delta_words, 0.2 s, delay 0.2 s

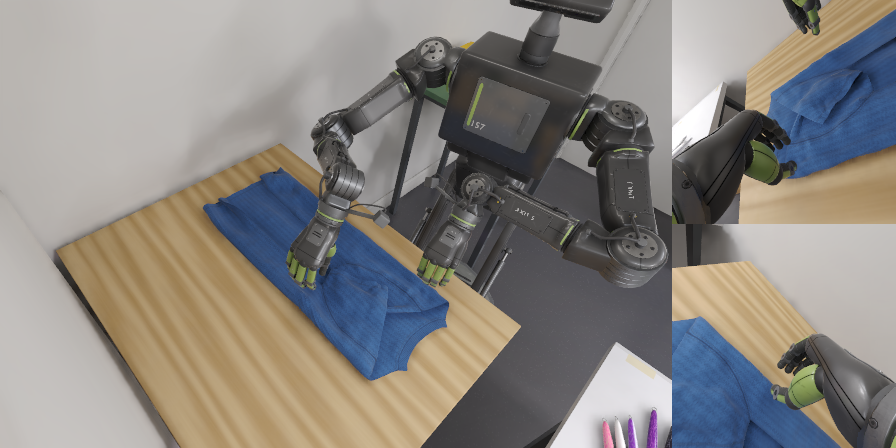R 6 745 524, 0 100 0, -57 0 -82, 26, tips 15 26 125, 21 67 126, 4 67 126, -12 68 121, -28 70 109. L 270 779 580, 0 100 1, 61 -1 79, 26, tips 14 -26 125, 21 -67 125, 4 -68 125, -12 -68 121, -27 -70 109. Base. Camera 875, 5 74 68, 100 -6 0

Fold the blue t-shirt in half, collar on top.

R right 45 down 14 near 63 tipaway 1 cw 2 open 1t500500499i500501499m500501499r500500500l500500500 L right 13 down 7 near 11 tipnear 1 cw 4 tipleft 1 close 1t500500500i500500500m500500500r500499500l500500500 B500500500
